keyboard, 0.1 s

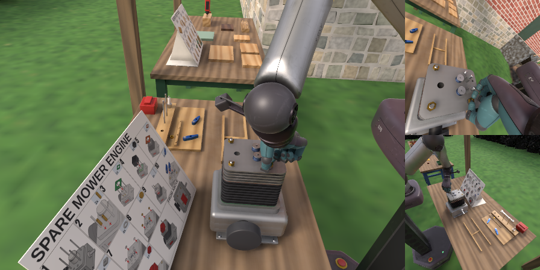R 165 408 448, 0 100 0, 62 0 79, 1, tips 17 35 107, 18 58 109, 7 44 74, -10 40 66, -21 39 59. Base. Camera 628, 1 59 81, 100 -3 0

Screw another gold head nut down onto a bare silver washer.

> a1 f1 e10 x1 thumb 1 -2 -1 index 0 1 -2
